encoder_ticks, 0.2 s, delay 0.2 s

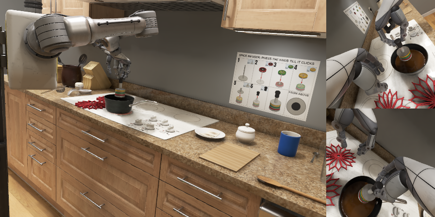R joints 104 14 -80 88 -115 74 -99, 522 220 203, 0 0 -100, 94 34 0, 19, tips 16 32 134, 26 67 135, 7 67 135, -11 47 60. L joints 43 98 -43 128 97 -45 -2, 532 366 207, 0 0 -100, -70 71 0, 32, tips 15 -27 134, 25 -75 135, 7 -75 135, -12 -75 132. Torso joints 813. Base. Camera -51 -1194 424, 51 82 -25, 86 -50 10
3227,2213,1133,3051,745,2884,925,19,16,32,134,26,67,135,7,67,135,-11,47,60,2533,3158,1555,3505,3154,1537,2027,32,15,-27,134,25,-75,135,7,-75,135,-12,-75,132,813,0,0,2048

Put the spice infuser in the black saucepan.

3190,2190,1096,3054,695,2861,961,4,16,59,124,24,53,130,6,54,129,-11,47,60,2533,3159,1555,3506,3154,1537,2028,32,14,-27,134,25,-75,135,7,-75,135,-12,-75,132,813,0,0,2048
